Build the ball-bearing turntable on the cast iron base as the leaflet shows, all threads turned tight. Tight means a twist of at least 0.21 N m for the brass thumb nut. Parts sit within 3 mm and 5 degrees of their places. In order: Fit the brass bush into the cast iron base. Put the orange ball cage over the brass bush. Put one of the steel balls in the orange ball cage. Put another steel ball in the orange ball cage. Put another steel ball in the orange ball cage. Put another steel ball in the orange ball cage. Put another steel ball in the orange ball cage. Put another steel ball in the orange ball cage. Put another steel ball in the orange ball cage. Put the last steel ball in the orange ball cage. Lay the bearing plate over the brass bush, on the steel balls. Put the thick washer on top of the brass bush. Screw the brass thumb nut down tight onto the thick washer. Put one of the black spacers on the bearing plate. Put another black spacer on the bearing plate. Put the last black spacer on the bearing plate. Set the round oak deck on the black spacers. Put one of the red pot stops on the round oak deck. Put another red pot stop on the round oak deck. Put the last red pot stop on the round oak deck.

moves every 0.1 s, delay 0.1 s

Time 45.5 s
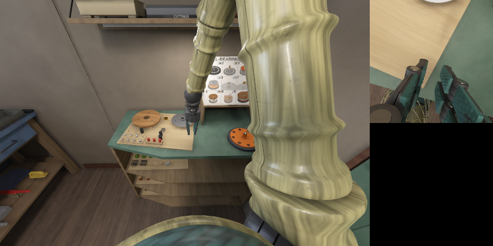C539 R506628390501600500600499505024e524470326

R445500498
R444501498
R445501498
R445500499
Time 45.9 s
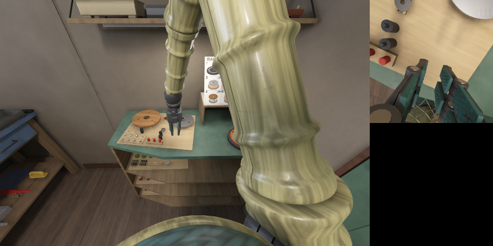C539 R482629389501600500600499505024e508473323

R445500498
R445500498
R445501498
R446501498
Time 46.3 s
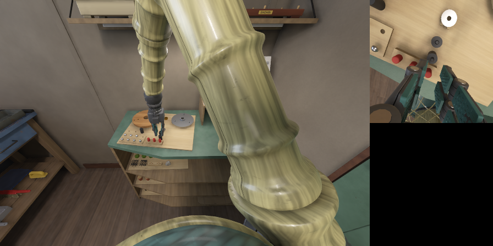C539 R458629387501600500600499505024e493477320

R451502498
R456503498
R464505499
R471507499e492510507
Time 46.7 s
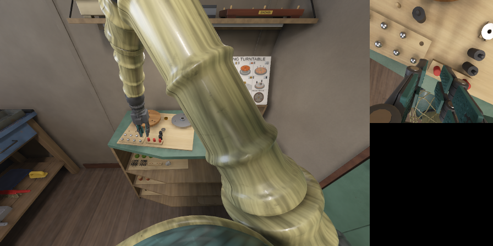C539 R437630386501600500600499506024e481483317

R481509499e500508512
R490508500e501506510
R496506500
hold
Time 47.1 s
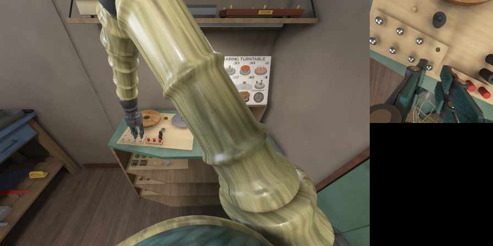C539 R430634386501600500600499506024e478487320

hold
hold
hold
hold
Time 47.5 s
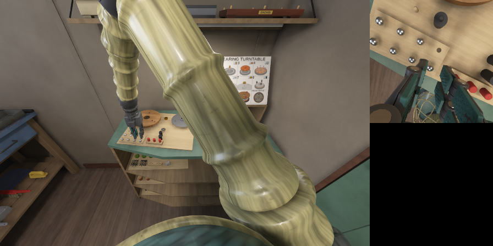C539 R430634386500600500600500505024e478488321

R499506500
R499514500
R499519500
R499520500
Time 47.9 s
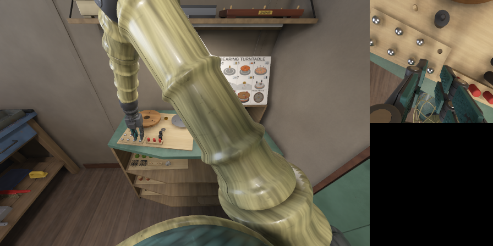C539 R429638386500600500600500506024e477489322

R500517499
R500512500
R500507500
R500502500
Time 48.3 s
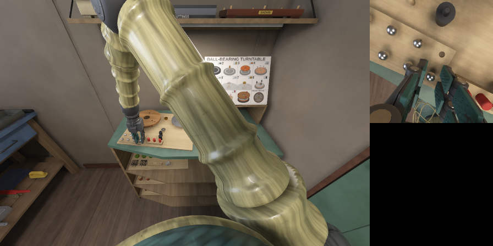C539 R429645386500600500600500506024e475494325

hold
R500499499500500500476
hold
hold
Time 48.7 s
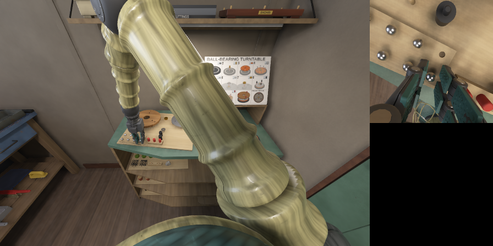C539 R429645386500600500600500506014e474494325

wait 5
R501500500
hold
hold
R501493500
R502486500
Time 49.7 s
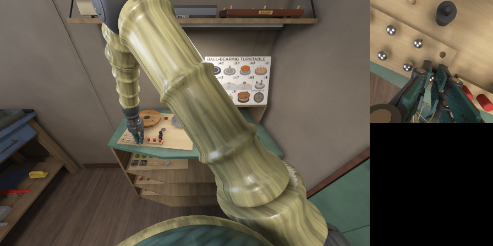C539 R429645386500600500600500506011e475494325

R505478500
R509475499
R518476499
R528481499
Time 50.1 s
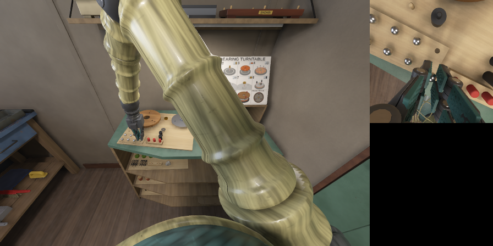C539 R431637386500600500600500505011e478488322

R539486499
R547491499
R551496498
R553499498
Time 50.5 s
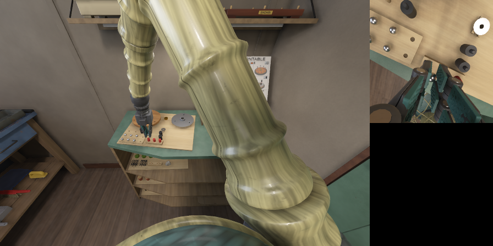C539 R447630386500600500600500505011e490480321

R554501498
R554501499
R553501498
R553500498
